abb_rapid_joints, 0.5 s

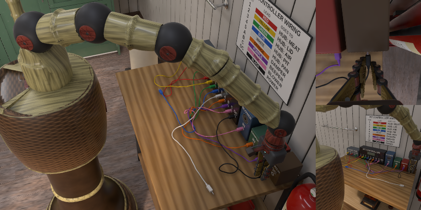R joints 33 73 13 44 0 49 -33, 691 -431 59, 0 0 -100, 0 -100 0, 12. Torso joints 409. Base. Camera 160 -952 1088, 19 68 -71, 96 -29 -3
MoveAbsJ [33.2,73.2,13.1,44.0,0.1,49.4,-33.4], vmax, fine, tool0;
g_MoveTo 11.6;
Set_torso [408.6];
Set_base [0.0,0.0,0.0];

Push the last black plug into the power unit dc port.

MoveAbsJ [33.1,74.5,12.2,42.5,0.1,50.6,-33.7], vmax, fine, tool0;
g_MoveTo 0.0;
Set_base [0.1,0.0,0.0];
